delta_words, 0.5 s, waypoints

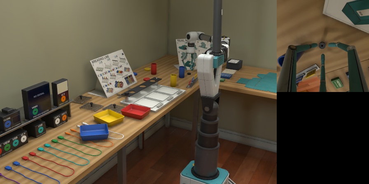R 459 891 2935, 0 100 0, 100 0 7, 46, tips 0 -30 199, 26 14 199, -25 15 199. Base. Camera 1794, 0 35 93, 100 0 0

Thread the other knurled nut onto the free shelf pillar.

R left 3 down 41 near 1 tipaway 0 open 1t500500500i500500500m500500500 B500500500
